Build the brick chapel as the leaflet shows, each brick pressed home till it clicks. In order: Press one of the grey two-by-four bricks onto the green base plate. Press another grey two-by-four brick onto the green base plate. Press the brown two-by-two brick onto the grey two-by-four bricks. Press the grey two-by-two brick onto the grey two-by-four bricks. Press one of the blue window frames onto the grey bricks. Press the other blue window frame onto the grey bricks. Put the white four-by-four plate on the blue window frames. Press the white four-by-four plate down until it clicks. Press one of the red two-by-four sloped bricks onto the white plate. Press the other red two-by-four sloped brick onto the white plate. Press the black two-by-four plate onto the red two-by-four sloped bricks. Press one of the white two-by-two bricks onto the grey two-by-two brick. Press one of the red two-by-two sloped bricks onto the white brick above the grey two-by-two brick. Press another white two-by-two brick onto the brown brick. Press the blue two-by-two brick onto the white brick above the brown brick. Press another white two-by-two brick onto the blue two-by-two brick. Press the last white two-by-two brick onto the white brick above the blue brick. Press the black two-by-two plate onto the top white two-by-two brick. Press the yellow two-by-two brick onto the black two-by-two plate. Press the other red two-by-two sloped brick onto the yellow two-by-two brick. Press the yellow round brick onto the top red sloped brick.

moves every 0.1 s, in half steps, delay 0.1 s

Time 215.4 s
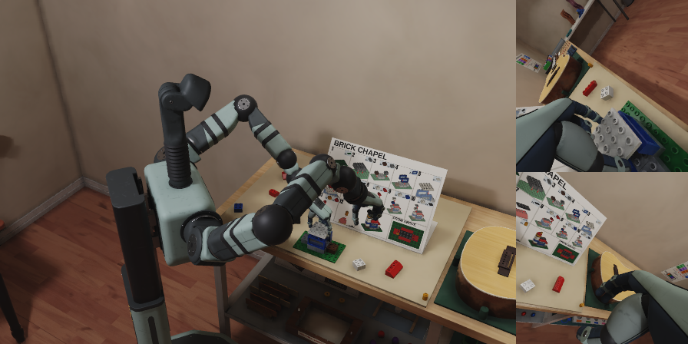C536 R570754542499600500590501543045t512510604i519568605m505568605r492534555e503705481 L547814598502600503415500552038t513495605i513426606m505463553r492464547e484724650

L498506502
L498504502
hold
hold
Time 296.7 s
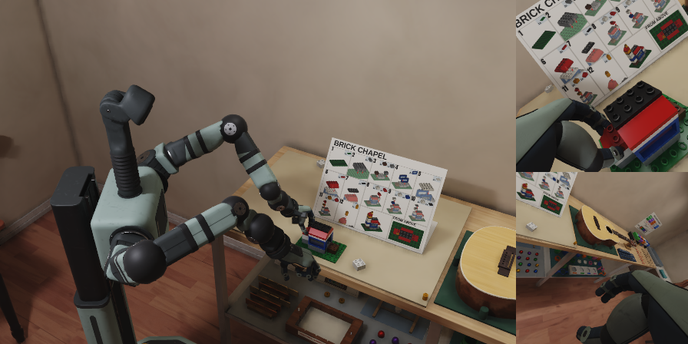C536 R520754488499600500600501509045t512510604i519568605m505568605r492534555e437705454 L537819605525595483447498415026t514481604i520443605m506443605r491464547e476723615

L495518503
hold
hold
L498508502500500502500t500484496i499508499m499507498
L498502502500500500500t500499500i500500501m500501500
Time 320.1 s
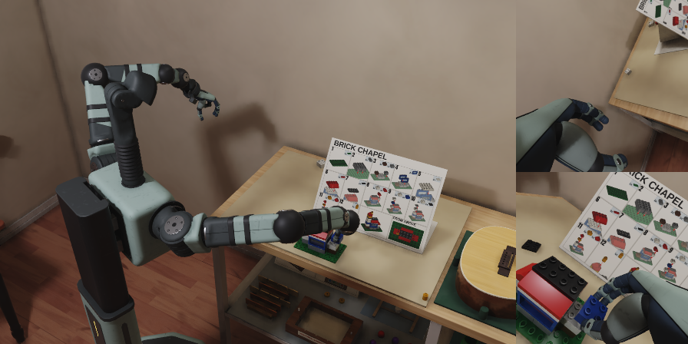C536 R561814591473595516552500586025t513519604i519557605m505557605r492535547e514739517 L450754692500600500418500443045t513490604i520432605m505432605r492466556e364694652

R496496499
hold
hold
R491504503500500498500
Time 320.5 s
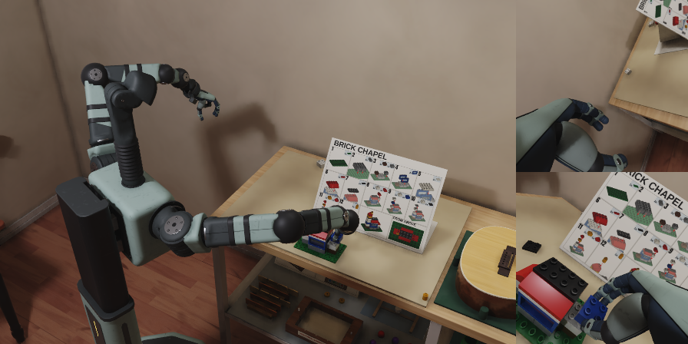C536 R560814591473595516551500586025t513519604i519557605m505557605r492535547e514739517 L450754692500600500418500443045t513490604i520432605m505432605r492466556e364694652

R487510508498500498500
R487512508
R489508506
R491506503
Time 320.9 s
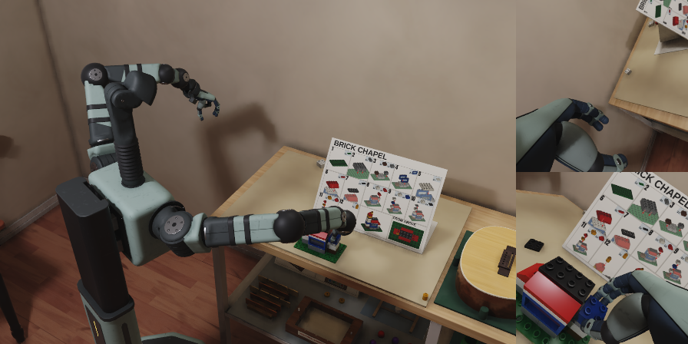C536 R558817593474595515552500586025t513519604i519557605m505557605r492535547e514739518 L450754692500600500418499443045t513490604i520432605m505432605r492466556e364694652

R496504499
R498504500
R498504500
hold
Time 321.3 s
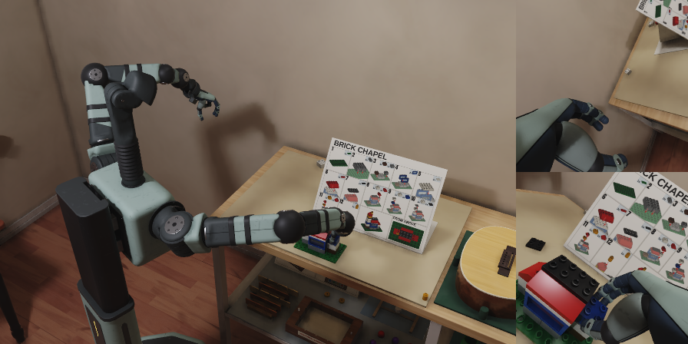C536 R558818593474595515551500586025t513519604i519557605m505557605r492535547e514740518 L450754692500600500418500443045t513490604i520432605m505432605r492466556e364694652

hold
R496506497
R497510495
R497512495
R497516493
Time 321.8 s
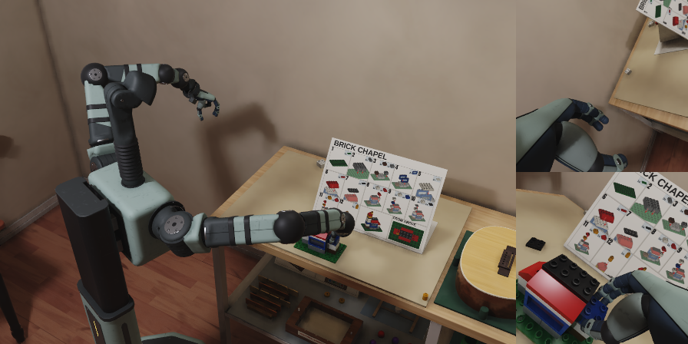C536 R558818593475595516551499586025t513519604i519557605m505557605r492535547e514740518 L449754692500600500418500443045t513490604i520432605m505432605r492466556e364694652

R497518493
R497518491
Rt502530489r500501499
hold
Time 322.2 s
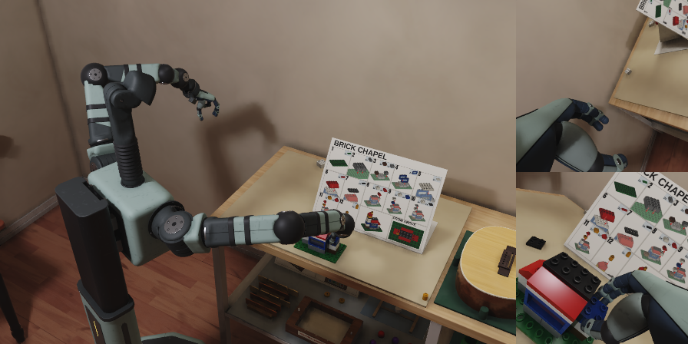C536 R558819593475595516551499586025t513520604i519557605m505558605r492535547e514741518 L449754692500600500418500443045t513490604i520432605m505432605r492466556e365694652

hold
R497508495498500500500t500516496i499492498m500492497 L482506513500496500500t500503500i500497500m500496500
R496500499500500500500t500501500i500500501m500499500r500499501 L461514531500490500500t500507500i500493500m500493500
R496498499t500499500i500501500m500501500 L441522546502486498500t500510500i500490500m500490500e457532532
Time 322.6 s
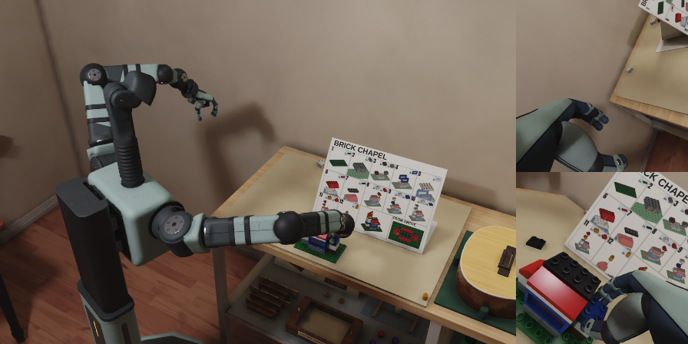C536 R558819593475595516551499586027t513518604i519558606m505558605r492536547e514741518 L445756696500600500420500440051t512492604i520429605m505429605r492466556e362695653

L425528555502484498500t500511500i500489500m500489500e442558552
R496498499t500500499i500500499 L416530562500482500500t500511500i500489500m500489500e441572554
R498496500t500499500i500501500m500501500 L416530564502480500500t500511499i500490499m500489500e446576549
R501484496t500496500i500505500m500505500 L418532563502480500500t500508499i500493499m500492500e451578543
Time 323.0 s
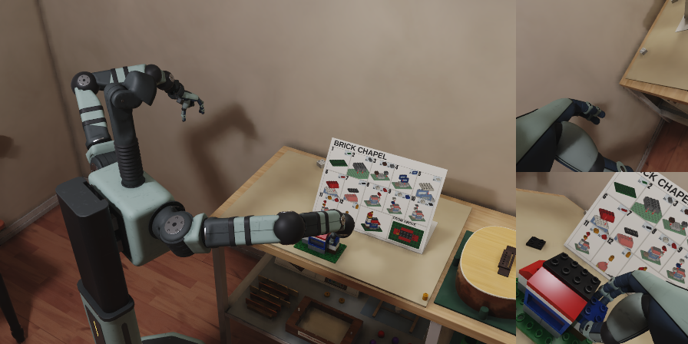C536 R558818593475595516551499586030t513517604i520560606m505560606r492535547e514741517 L428762709501600501429501429079t512506604i520414605m505415605r492466556e348710664

R503470494t500493500i500508500m500509500r500499504 L420530561502480500500e458576534
R501450492498502498500t500493500i500507500 L418530559502480500500e464574527
R495432491497504495500t500496500r500499505e489470480 L418530561502482500500e468572522
R481418493495508493500t500499500r500499504e482460471 L418530563502482500500e473568516
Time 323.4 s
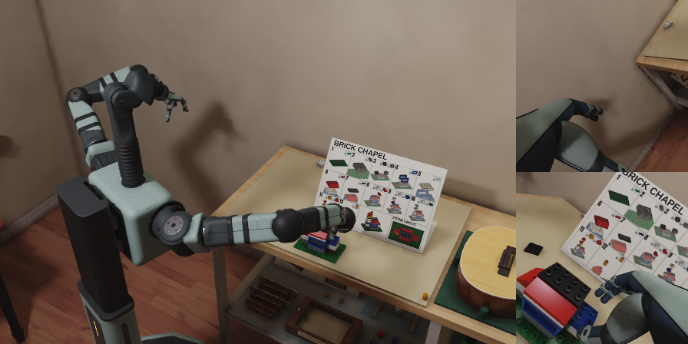C536 R558808592477596516552499585045t513510604i520567606m505568606r492534552e513735514 L411769723501600502440502420081t512511603i520411604m505411605r492466556e339727670

R466414495493510491500r500500504 L418530563502480500500e478564511
R460412496492510489500 L420528561502480500500e486558510
R460412496492510489500r500500501 L420530561502480500500e489552506
R462412496491512491500 L420530561502480500500e490546502
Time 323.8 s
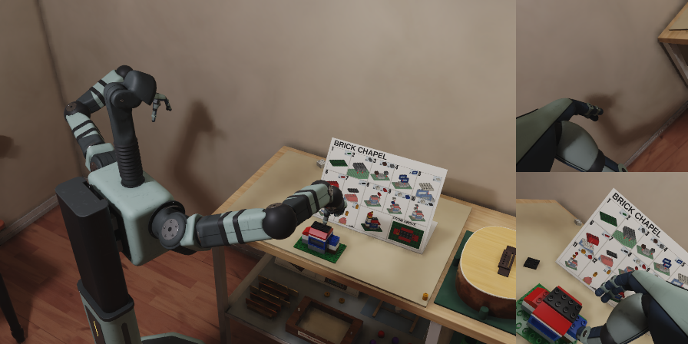C536 R551789591486598512559499581045t513510604i520568606m505569606r492534555e507725507 L393776737502600503453503412081t512511603i520411604m505410605r492466556e334741672

R460412496491512491500 L420530561502482500500e493540503
R460412496491510491500 L420530559502482500500
R460412496491510491500 L420530561504480501500
R460414496489510490500 L422526561504480499500
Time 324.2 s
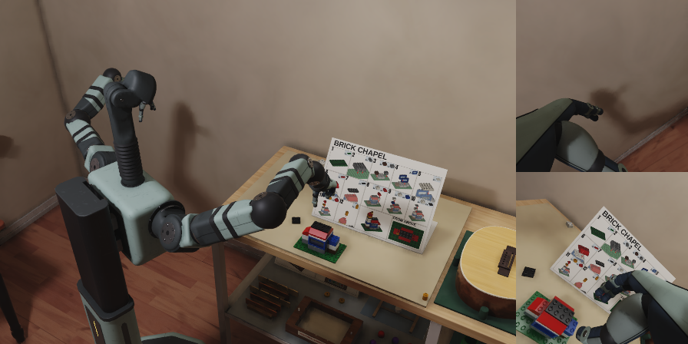C536 R542770590494600506566499575045t513510604i520568606m505569606r492534555e500713506 L375783752501600504467505406081t512511603i520411604m505410605r492466556e333748672

R462416496489510492500 L422526559502480498500
R468430495493508495500 L422528559502480500500
R479452495495506495500 L425528557502482500500
R490476497 L438520547504486501500
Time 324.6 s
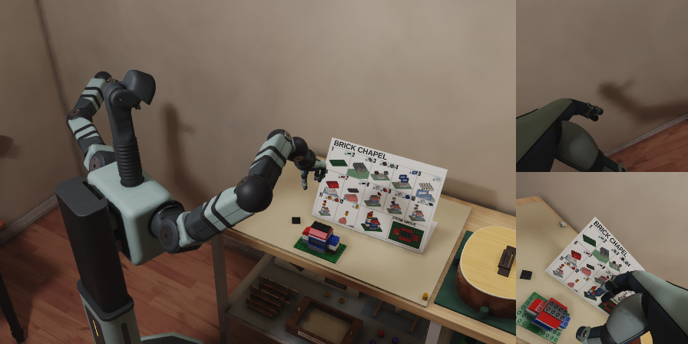C536 R536756590499600501570500571045t513510604i520568606m505569606r492534555e494705508 L359789764502600505479505402081t512511603i520411604m505410605r492466556e335746673

R498492498 L456512534504488501500
L478504515
hold
hold
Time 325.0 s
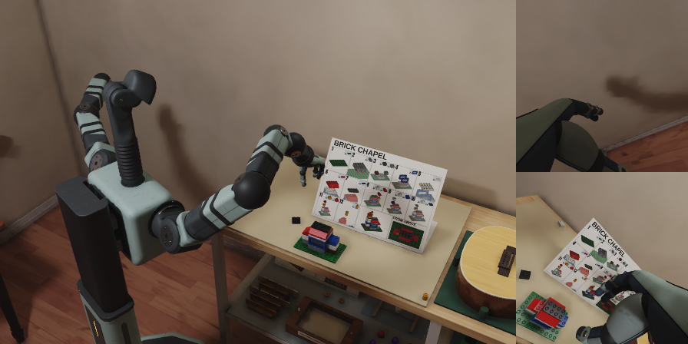C536 R536754590500600500571500571045t513510604i520568606m505569606r492534555e492703509 L351792770501600506486506401081t512511603i520411604m505410605r492466556e341743676

hold
hold
L500498498
R503502496
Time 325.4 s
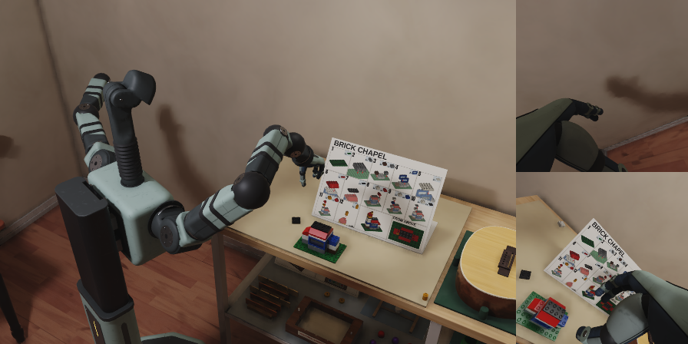C536 R535754590500600500571500571045t513510604i520568606m505569606r492534555e492703509 L351792770501600507486507401081t512511603i520411604m505410605r492466556e341743676

R503502494
hold
hold
hold
B500500499
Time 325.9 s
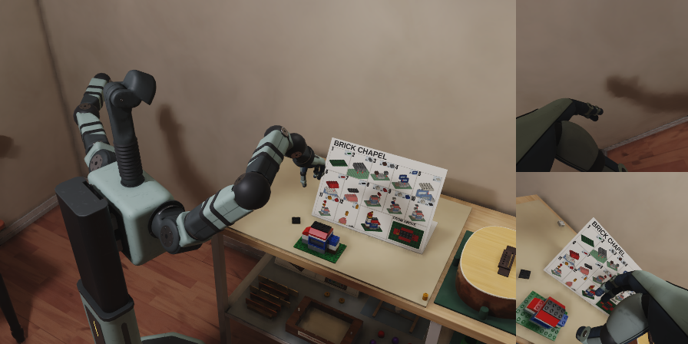C536 R536754589500600500571500571045t513510604i520568606m505569606r492534555e492703509 L351792770501600507486507401081t512511603i520411604m505410605r492466556e341743676

B499501496
B496503490
B494506482
B492508475
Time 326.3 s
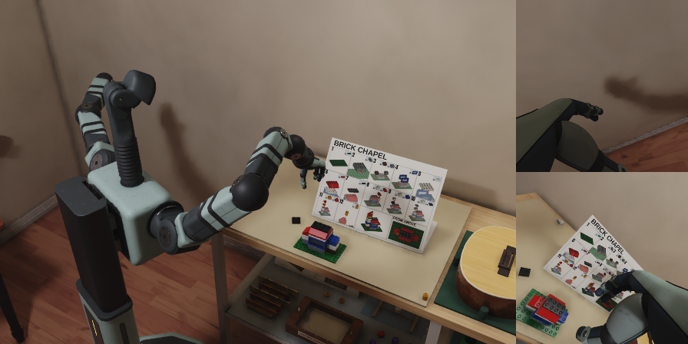C536 R535754585500600500573500568045t513510604i520568606m505569606r492534555e488703506 L356792772501600507483507402081t512511603i520411604m505410605r492466556e343743678

B489510468
B486512461
B485514454
B483516448
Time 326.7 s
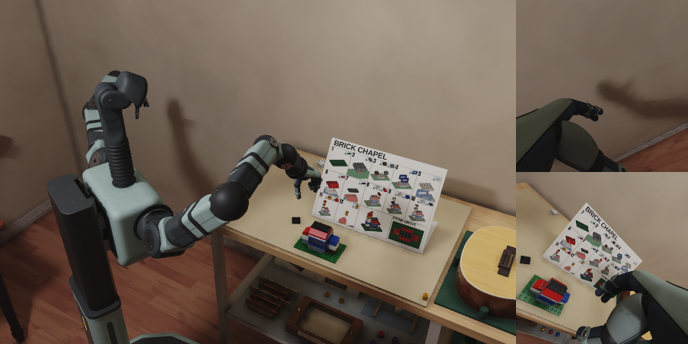C536 R529754569500600500580500559045t513510604i520568606m505569606r492534555e474703495 L374792775502600506472507404081t512511603i520411604m505410605r492466556e350743683

B481518442
B480520438
B478522433
B477523429
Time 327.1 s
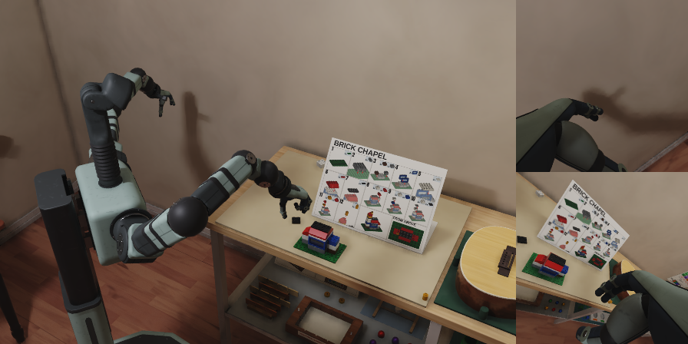C536 R519754548500600500589500545045t513510604i520568606m505569606r492534555e456703486 L399792777503600506456507410081t512511603i520411604m505410605r492466556e359743689

B476524426
B475525423
B475525421
B474526418
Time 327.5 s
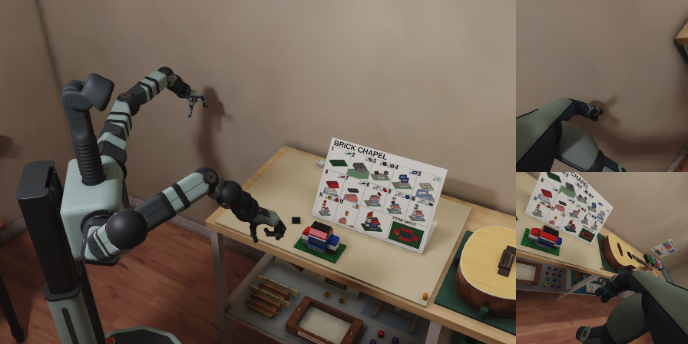C536 R494754518500600500598500521045t513510604i520568606m505569606r492534555e414703475 L439792771504600505434507425081t512511603i520411604m505410605r492466556e379743697

B473527418
B473527417
B474526419
B474526419
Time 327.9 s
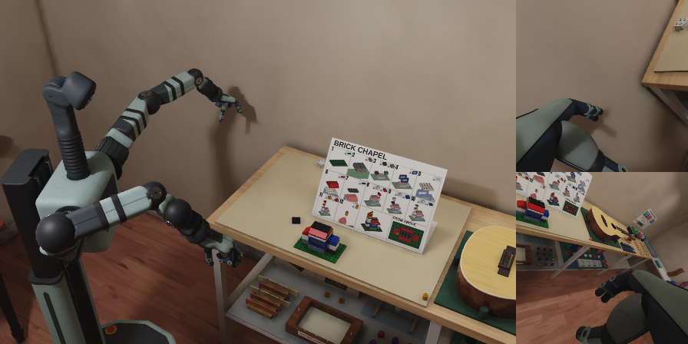C536 R464754497500600500600500495045t513510604i520568606m505569606r492534555e375703475 L474792755506600504417507444081t512511603i520411604m505410605r492466556e398743699

B475525423
B476525425
B477524427
B478522430
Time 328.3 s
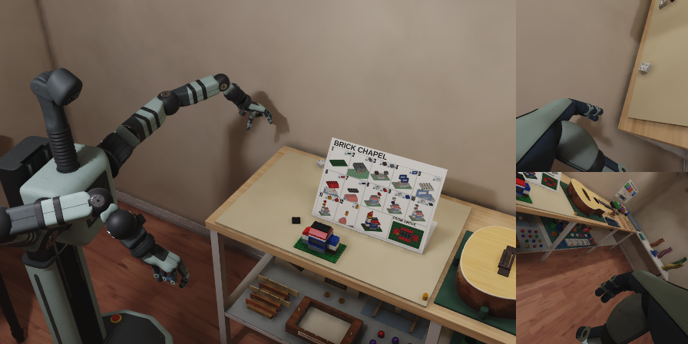C536 R433754485500600500596500472045t513510604i520568606m505569606r492534555e342703484 L503792733506600502407507465081t512511603i520411604m505410605r492466556e416743697

B479520435
B480519442
B482517446
B484515452
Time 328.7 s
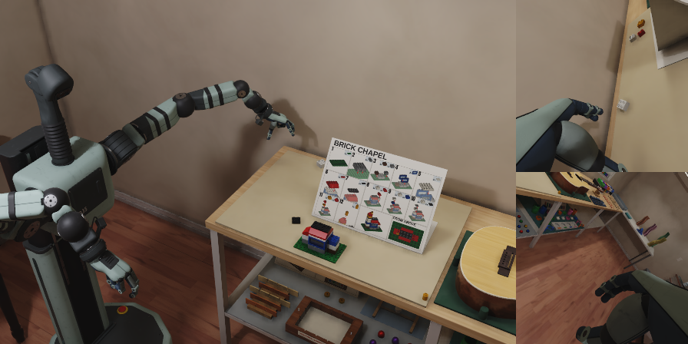C536 R406754480500600500589500455045t513510604i520568606m505569606r492534555e316703496 L521792712507600501402507483081t512511603i520411604m505410605r492466556e429743692

B486513459
B488511465
B491509472
B493506479
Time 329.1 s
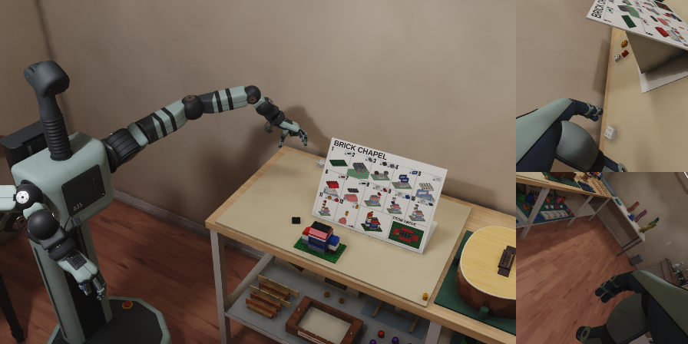C536 R390754480500600500584500445045t513510604i520568606m505569606r492534555e303703506 L530792697507600500400507494081t512511603i520411604m505410605r492466556e436743688

B496504487
B498502494
hold
hold
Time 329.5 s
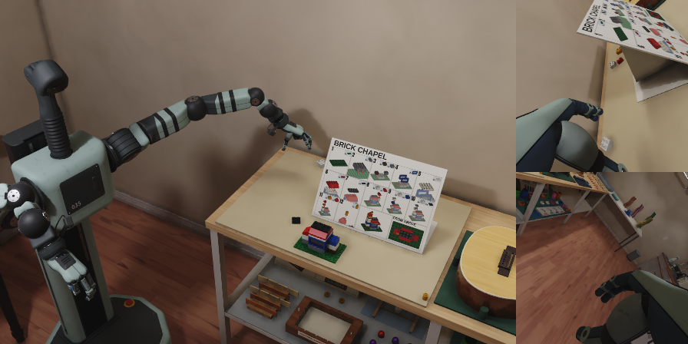C536 R387754480500600500582500443045t513510604i520568606m505569606r492534555e300703509 L532792694507600500400507496081t512511603i520411604m505410605r492466556e438743687

hold
hold
B498501498
B493504494
B487508490
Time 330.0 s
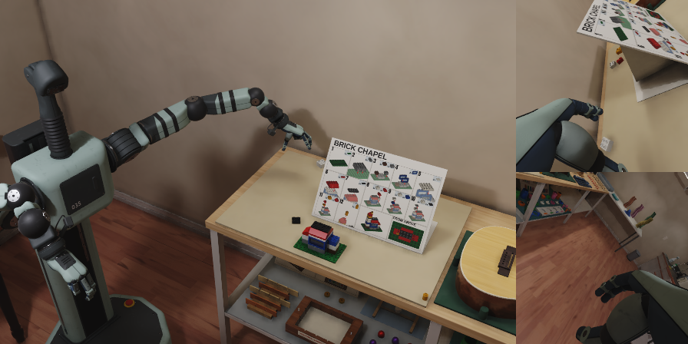C536 R386754480500600500582500443045t513510604i520568606m505569606r492534555e298703510 L533792693507600500400507497081t512511603i520411604m505410605r492466556e438743687

B481512485
B475515481
B470518476
B465522472
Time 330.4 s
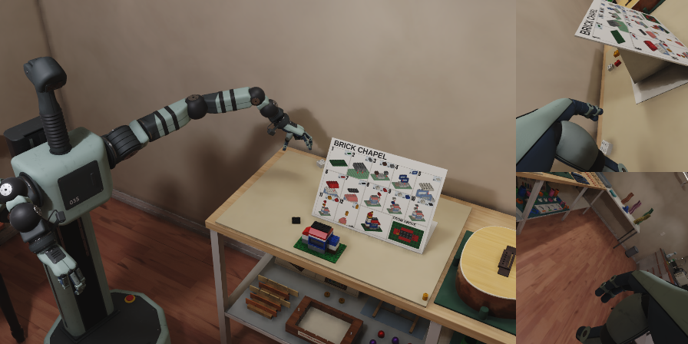C536 R376754488500600500579500439045t513510604i520568606m505569606r492534555e288703524 L533792694507600500400507502081t512511603i520411604m505410605r492466556e438743693

B461525468
B457527465
B453530462
B449532460
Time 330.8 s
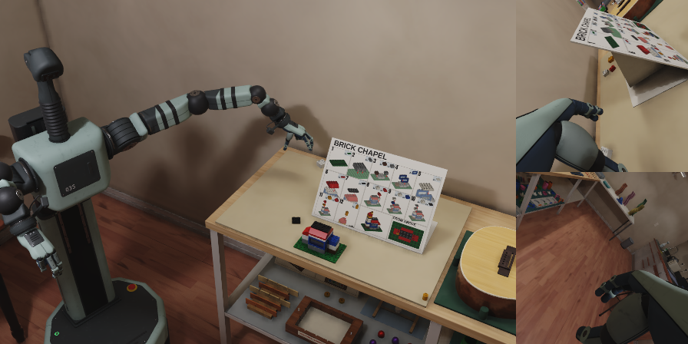C536 R357754504500600500572500431045t513510604i520568606m505569606r492534555e273703551 L534792693507600499401507512081t512511603i520411604m505410605r492466556e439743702

B447534457
B444536455
B442537453
B442537453
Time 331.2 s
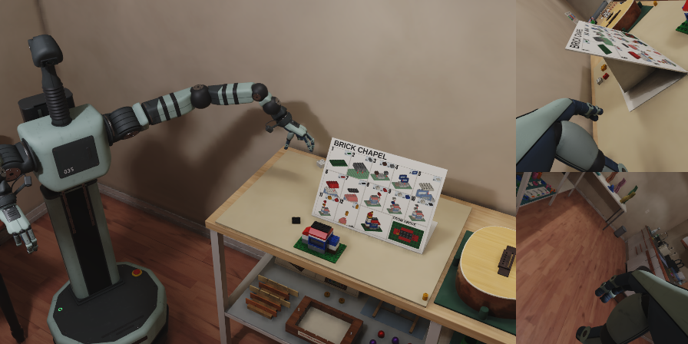C536 R333754530500600500562500422045t513510604i520568606m505569606r492534555e256703588 L535792692506600498403507525081t512511603i520411604m505410605r492466556e442743715

B441538452
B440539451
B441538452
B441538453
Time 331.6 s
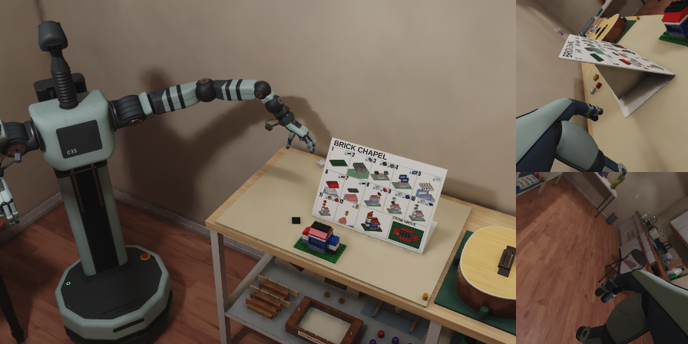C536 R313754561500600500550500413045t513510604i520568606m505569606r492534555e245703629 L535792691506600497408507539081t512511603i520411604m505410605r492466556e448743727

B443537454
B445536455
B447534457
B451531461
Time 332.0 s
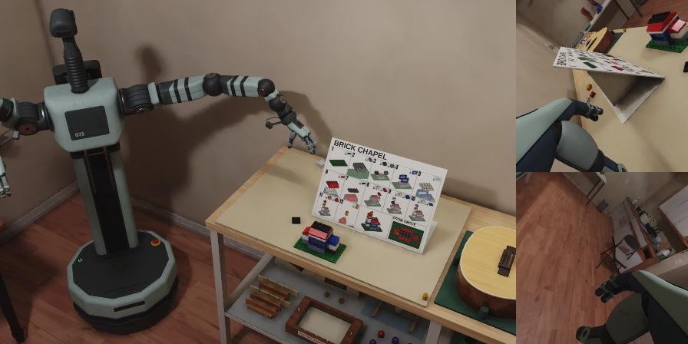C536 R297754593500600500537500407045t513510604i520568606m505569606r492534555e240703669 L537792691506600496415507552081t512511603i520411604m505410605r492466556e455743738

B454530463
B459526466
B462524469
B467520474
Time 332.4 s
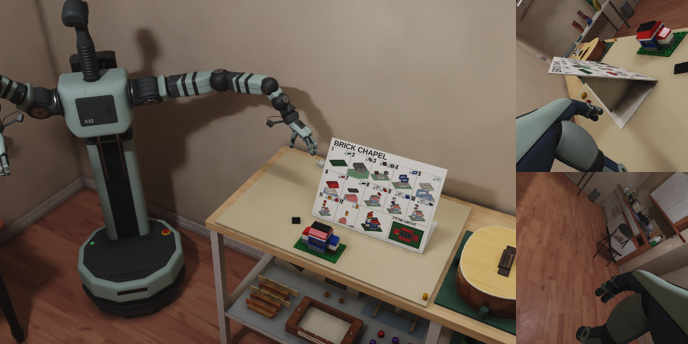C536 R289754619500600500526500404045t513510604i520568606m505569606r492534555e240703700 L537792690505600496421507561081t512511603i520411604m505410605r492466556e461743745

B472517478
B478514482
B483510486
B489506491
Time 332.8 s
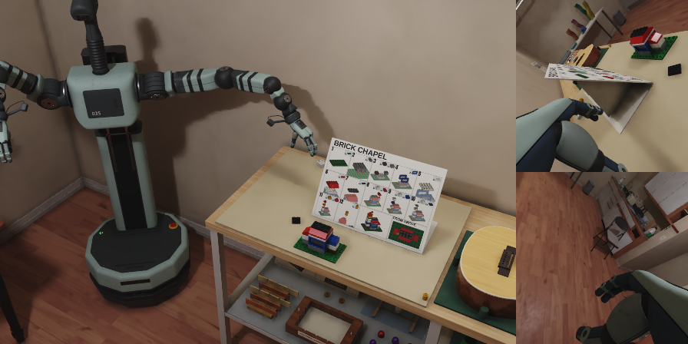C536 R285754633500600500521500402045t513510604i520568606m505569606r492534555e241703714 L538792689505600495425507566081t512511603i520411604m505410605r492466556e464743749

B494503496
hold
hold
hold
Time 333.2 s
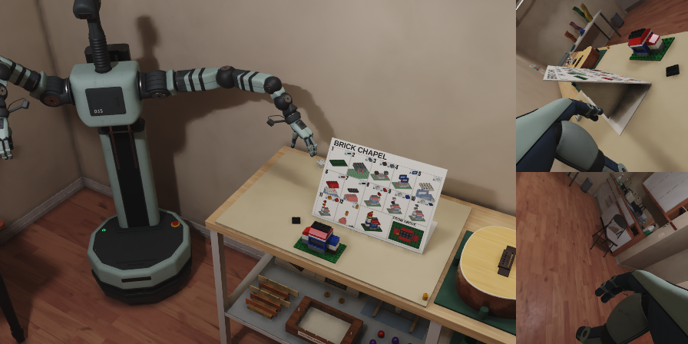C536 R284754637500600500519500402045t513510604i520568606m505569606r492534555e242703719 L537792689505600496426507567081t512511603i520411604m505410605r492466556e465743750

hold
hold
hold
hold
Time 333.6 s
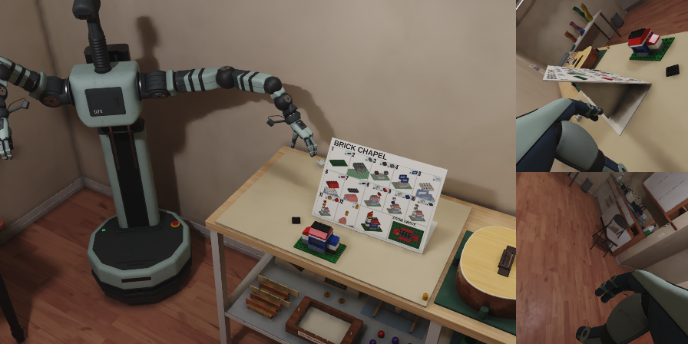C536 R284754637500600500519500402045t513510604i520568606m505569606r492534555e242703719 L538792689505600495426507567081t512511603i520411604m505410605r492466556e465743750

hold
R498502502 L498500502
R498510502e502510498 L498508502e500510498
R497524504e502526498 L497522504e500526498
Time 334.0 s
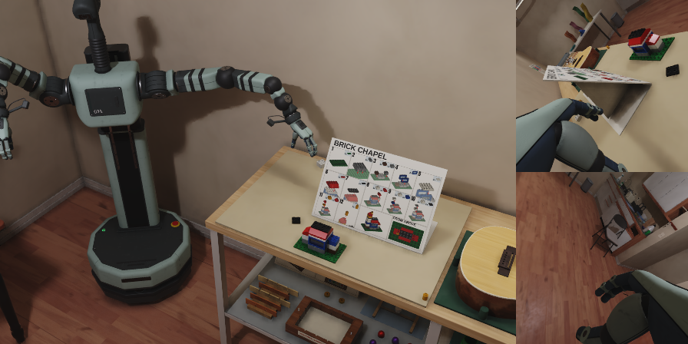C536 R284755637500600500519500402045t513510604i520568606m505569606r492534555e242704719 L538793689505600496426507567081t512511603i520411604m505410605r492466556e465744750

R497538504e502538498 L497536504e500538498
R498548502e501544496 L498546502e500544500
R498550502e499544496 L496548501e500546500
R498544502e501542496 L496542501e500542500
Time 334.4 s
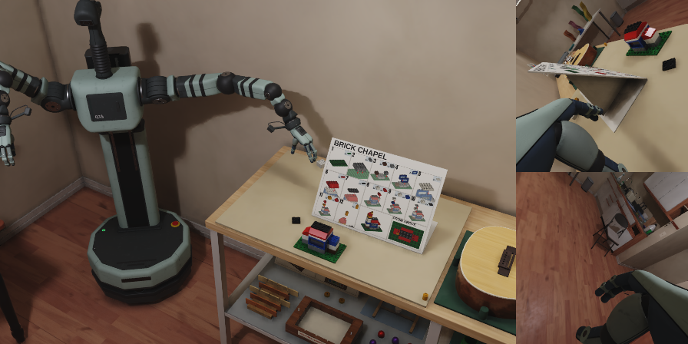C536 R284764637500600500519500402045t513510604i520568606m505569606r492534555e241713718 L538802689505600496426507567081t512511603i520411604m505410605r492466556e465753751

R498540502e500540498 L497538504e500540498
R498538502e502540498 L497536504e500538498
R498538502e502540498 L497536504e498540498
R498540502e502542498 L498538502e501542496
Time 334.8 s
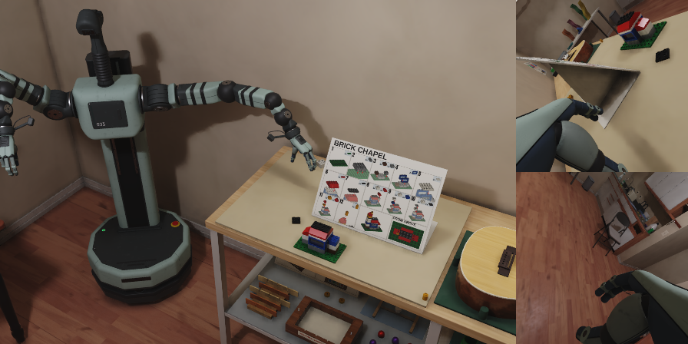C536 R284773637500600500519500402045t513510604i520568606m505569606r492534555e241722718 L538811689505600495426507567081t512511603i520411604m505410605r492466556e465762751

R498540502e502540498 L498538502e500540498
R497532504e504536499 L498530502e499536496
R497516504e504526501 L496514501e499524496
hold
